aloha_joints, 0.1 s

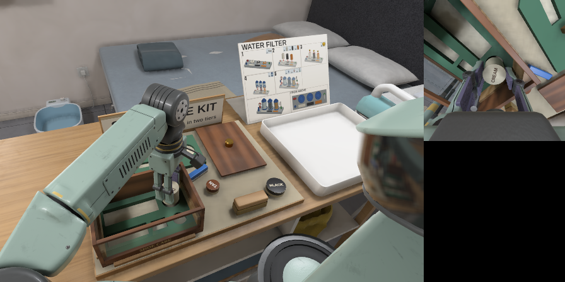R joints -67 105 69 125 66 97 85, 585 6 931, 1 0 -100, 54 -84 0, 42. Torso joints 590. Base. Camera 201 199 1458, 59 -48 -65, -59 -81 6
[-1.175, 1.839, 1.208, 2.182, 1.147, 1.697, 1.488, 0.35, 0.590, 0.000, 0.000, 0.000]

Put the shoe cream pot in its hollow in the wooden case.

[-1.179, 1.830, 1.207, 2.182, 1.146, 1.693, 1.493, 0.29, 0.590, 0.000, 0.000, 0.000]
